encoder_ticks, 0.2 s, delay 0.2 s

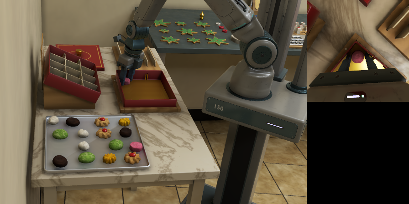R joints 63 41 -24 117 42 20 -23, 113 -477 4, -2 -16 -99, -99 11 0, 45. Torso joints 566. Base. Camera 1488 283 755, -80 -37 -47, -46 88 10
2761,2512,1769,3383,2524,2274,1784,45,566,0,0,2048

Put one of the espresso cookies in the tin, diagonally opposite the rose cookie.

2715,2472,1722,3398,2494,2309,1820,45,566,0,0,2048
